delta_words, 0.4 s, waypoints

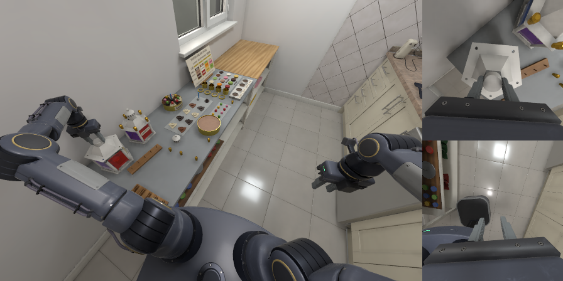R 379 474 171, 0 100 0, 97 0 -24, 35. L -589 576 448, 0 100 0, 93 1 36, 41. Base. Head 14 52. Camera 787, 0 79 62, 100 0 0

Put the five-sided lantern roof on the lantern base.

L right 1 down 2 close 7 B500500500
